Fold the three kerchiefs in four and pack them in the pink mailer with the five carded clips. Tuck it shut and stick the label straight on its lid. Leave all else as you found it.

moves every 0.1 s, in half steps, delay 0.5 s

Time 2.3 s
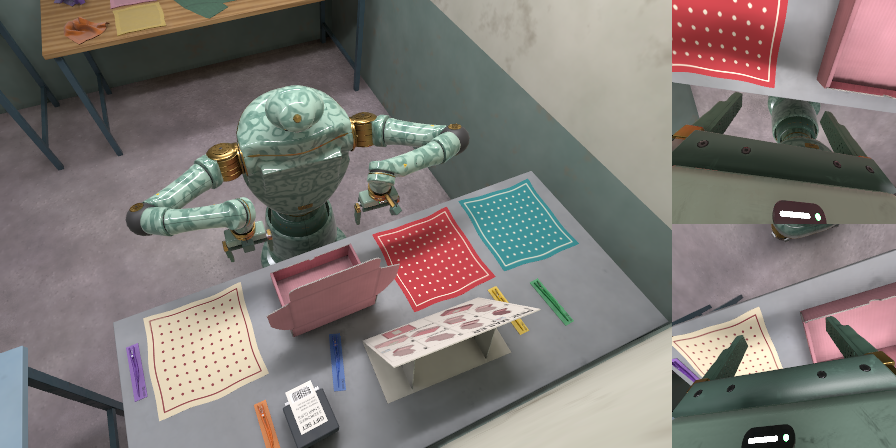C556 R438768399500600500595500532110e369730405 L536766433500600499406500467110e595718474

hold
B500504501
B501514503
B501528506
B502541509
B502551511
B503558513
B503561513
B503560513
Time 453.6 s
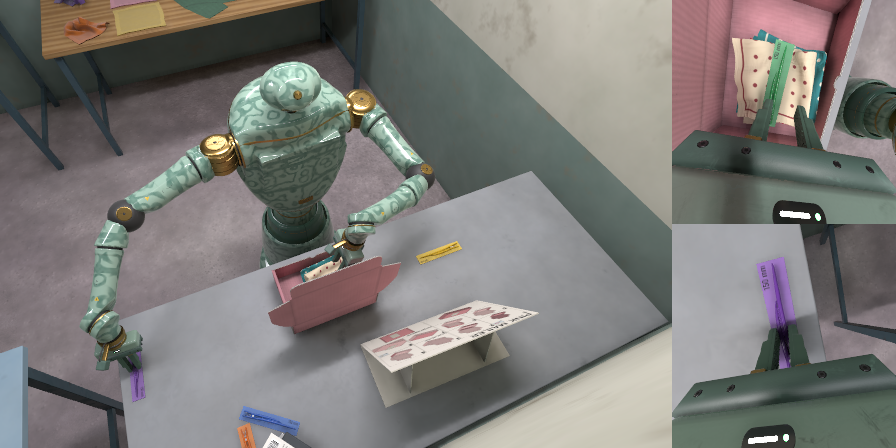C556 R352807324513594468407500464014e357727406 L506783396471595488462500592031e570741455

R496508502503500501497
R496508502503500501497
R498508501501500502497
R496508502501500502497
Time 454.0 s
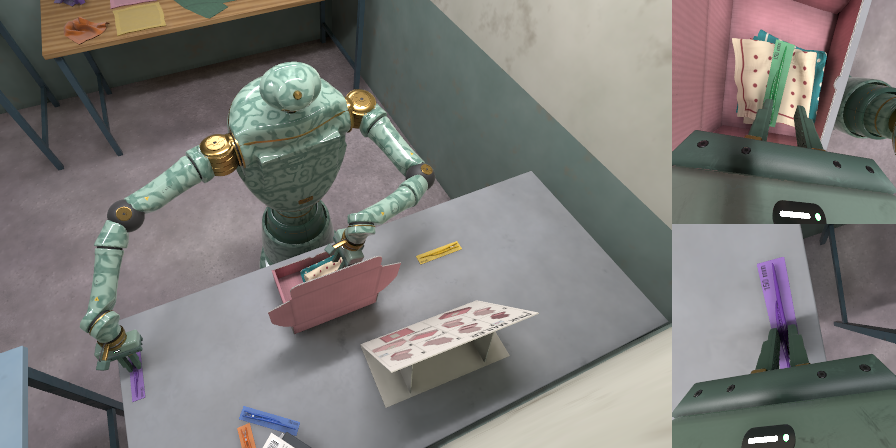C556 R352807324513594468407500464013e357727406 L506783396471595488462500592031e570741455

R496508502500500500497
R496504502500500500497 L502494508
R496498502501500502497 L507484519500500500503
R496492502501500502497 L515476528
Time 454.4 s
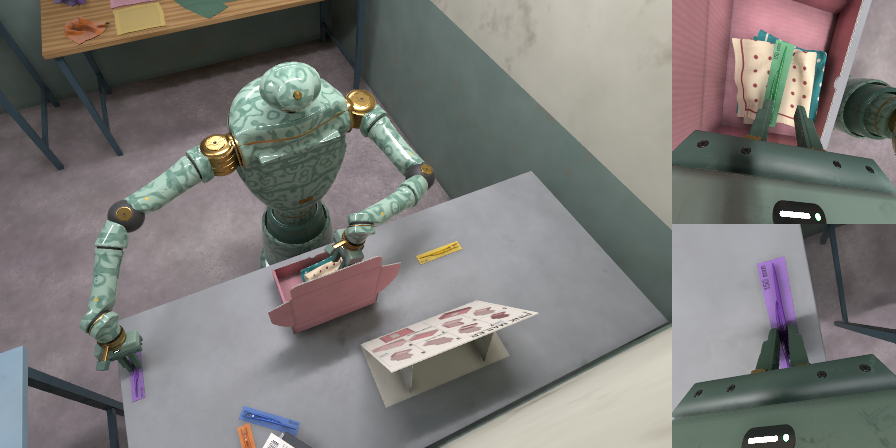C556 R352807324513594468407500464013e357727406 L506783396471595488462500592031e570741455

R499484503500502500497 L523476531
R499480503500502500497 L531480529
R497480504500500500497 L536484526
R497480504500500500497 L541490524
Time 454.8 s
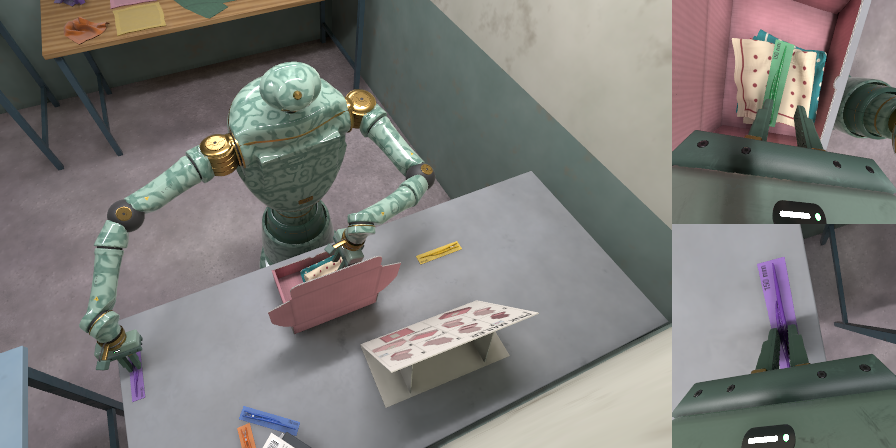C556 R352807324513594468407500464013e357727406 L506782397471595488462500592031e572740456

R497478504500500500497 L549496520500500500503
R498478505500500500497 L556500521
R498478505500500500497 L563500522
R498478505500500500497 L571500524
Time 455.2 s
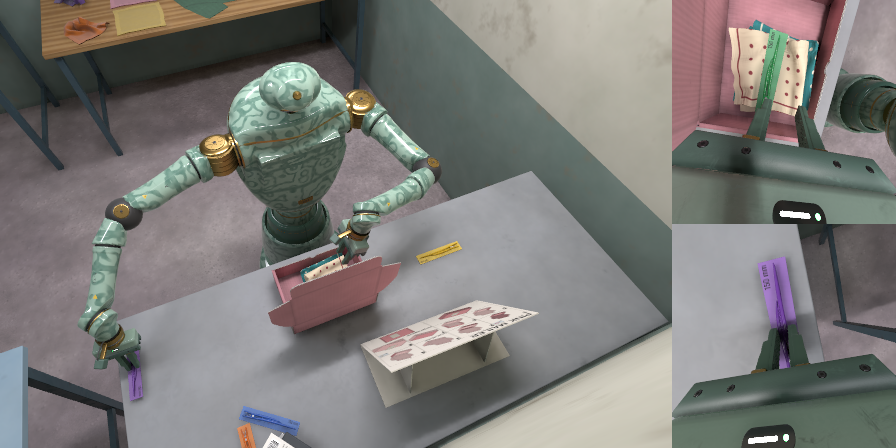C556 R352805324512594468407500464013e356726407 L510778402471595488462500592034e576737459

R497478508500500500497 L580498524
R496476509500500500497 L586500528
R496474509500500500497 L592500529500500500503
R496476509500500500497 L599500530
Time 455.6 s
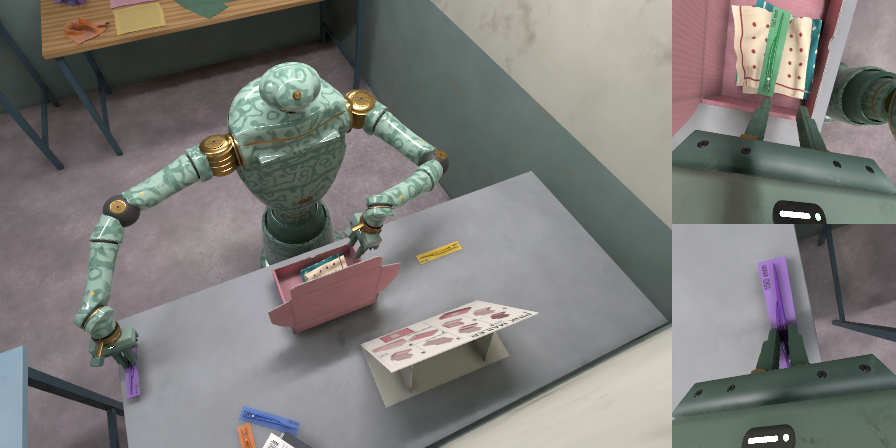C556 R351800325512594468407500464013e354725410 L522777408471595488462500592037e585737469

R495474512500500500497 L606500531
R496480509500500500497 L582500523
R497490504500500500497 L538500512
R500500500500500500497
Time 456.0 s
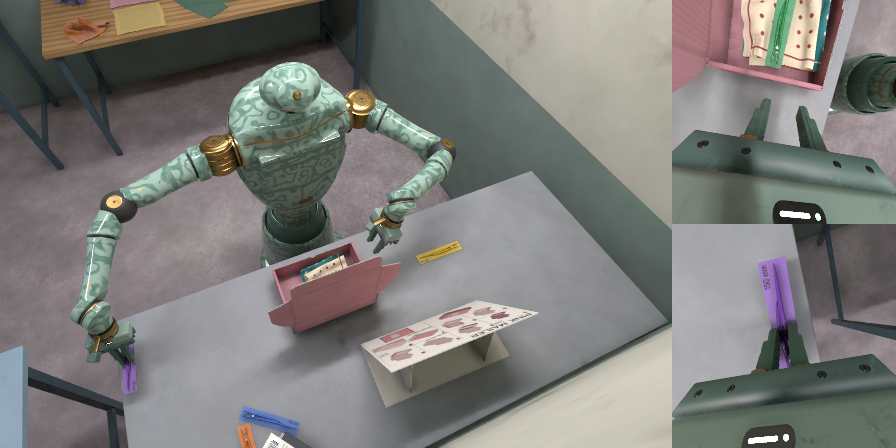C556 R351795326512594468407500464013e351724413 L539776413471595488462500592037e592736482

R500502500500500500497
R501500502500500500497 L500500500
R501498502500500500497 L501500502
R500500500500500500497
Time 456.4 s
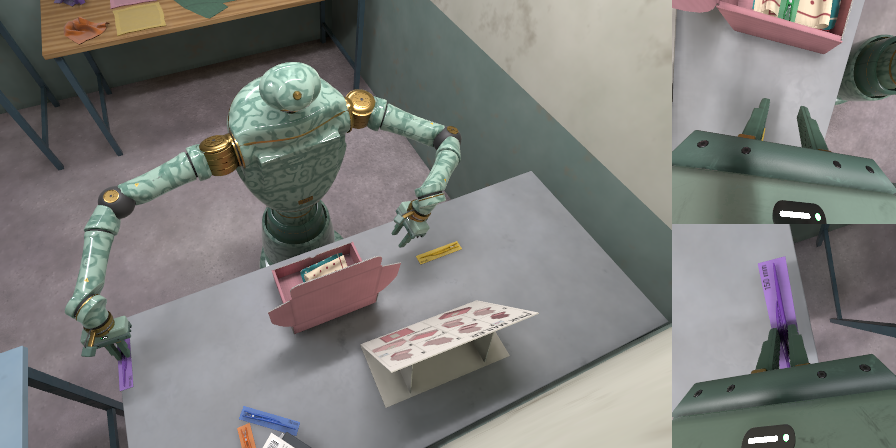C556 R350791328512594468407500464013e349724416 L557776419471595488462500592040e596736493

R502498504500500500497 L505502502
R517490520500500500497 L535508507
R534482539500498500497 L564514514
R544478550500498500497 L576518517
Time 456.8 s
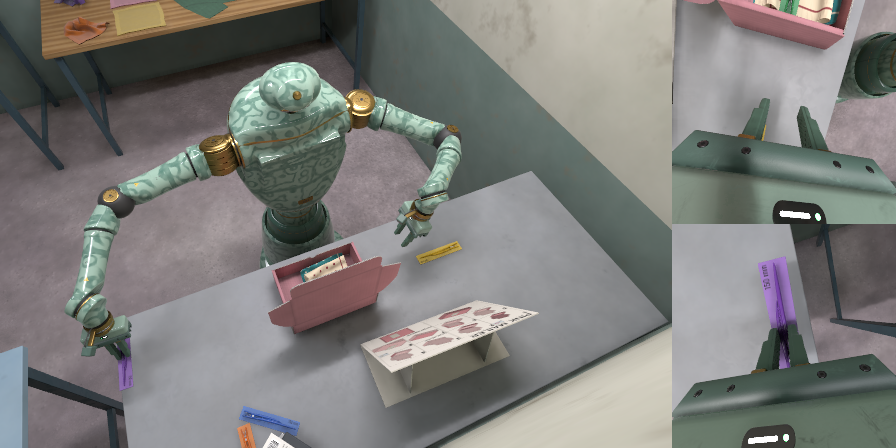C556 R350791328512594468407500464013e349724416 L557776418471595488462500592040e596735492

R545480549500498500497 L575518515
R549484547500498500497 L573518514
R551484546500498500497 L565516513
R553484547502500499497 L560516512
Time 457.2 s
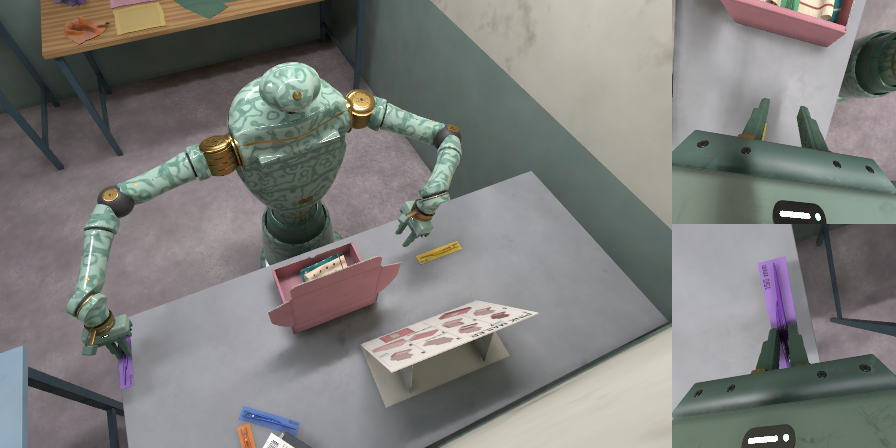C556 R353790331513594468407500464013e346725420 L562777419471595488462500592040e597736496

R557486545502500499497 L552514509
R560490543502498499497 L547514507499500498500
R563490544500498500497 L541514506
R567488547500500500497 L539514505
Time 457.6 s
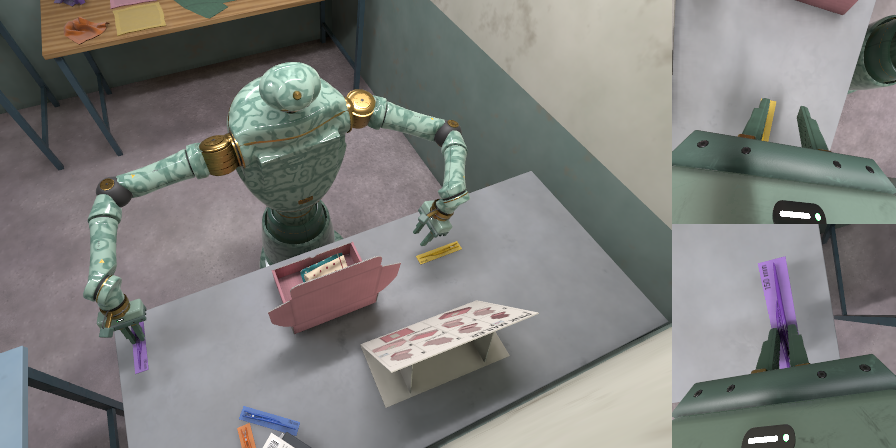C556 R363786341512594468407500463013e342727429 L578781423471595488462500592040e598737501

R571488547e501506506 L539512505
R576490546 L538512503
R578490546 L536514504
R580490546501498497497 L533514503500502500500
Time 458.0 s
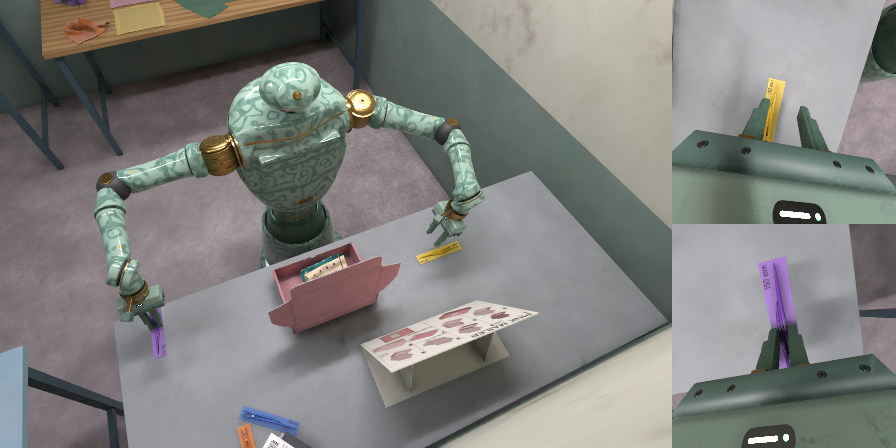C556 R375783350513594468407500462013e340728433 L588784425471595488462500593040e598738503

R582490545 L533512503
R582490545502500499497 L528512501
R584492545 L525510501
R583494543 L521510502
